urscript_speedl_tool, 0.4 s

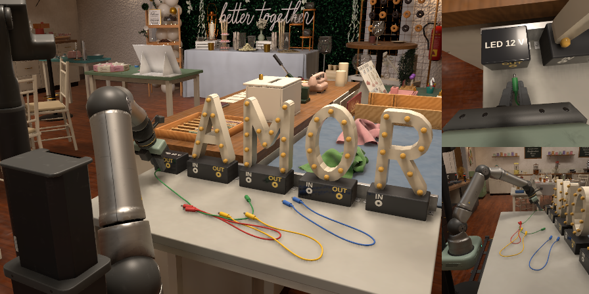R -215 511 1428, 23 87 44, 88 0 -47, 12. Base. Camera 1353, 0 30 96, 100 1 0

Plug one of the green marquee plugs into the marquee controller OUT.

speedl(in_tool([0.000, -0.001, 0.002, 0.00, 0.00, 0.00]), a=5)
rq_move(255)
set_base([0.000, 0.000, 0.000])
